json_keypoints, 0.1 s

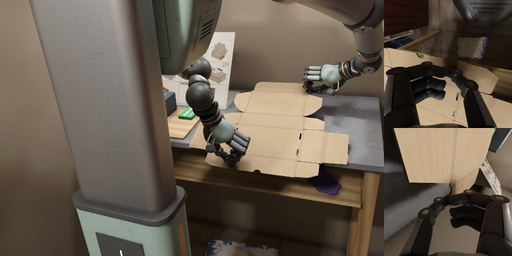R 676 -251 84, 22 83 -52, -36 56 74, 0, tips 0 0 145, 23 11 109, 0 11 108, -23 11 109. L 273 -101 2, 21 -29 -93, 3 96 -29, 0, tips 0 0 145, 23 -11 108, 0 -12 108, -23 -11 108. Base. Camera -622 -414 594, 80 39 -45, 39 -91 -9
{"right": {"points": [649.7, -349.9, 146.4, 679.3, -256.5, 76.3, 672.2, -245.2, 91.2], "thumb": [0.0, 0.0, 145.1], "index": [23.0, 11.1, 108.5], "middle": [0.0, 11.2, 108.3], "ring": [-23.0, 11.1, 108.5]}, "left": {"points": [247.6, -66.4, 114.4, 273.4, -91.7, -0.4, 272.8, -110.8, 5.4], "thumb": [0.0, 0.4, 144.9], "index": [23.0, -11.1, 108.3], "middle": [0.0, -11.6, 108.1], "ring": [-23.0, -11.1, 108.3]}, "base": [0.0, 0.0, 0.000]}

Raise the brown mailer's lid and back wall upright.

{"right": {"points": [649.1, -348.0, 146.8, 678.8, -254.8, 76.6, 671.7, -243.5, 91.5], "thumb": [0.0, -0.4, 145.7], "index": [23.0, 10.9, 108.7], "middle": [0.0, 12.0, 108.2], "ring": [-23.0, 10.9, 108.7]}, "left": {"points": [249.3, -65.8, 137.9, 275.2, -91.2, 23.1, 274.5, -110.3, 28.9], "thumb": [0.0, 0.3, 145.4], "index": [23.0, -11.5, 108.2], "middle": [0.0, -11.6, 108.4], "ring": [-23.0, -11.5, 108.2]}, "base": [-0.1, 0.0, 0.000]}
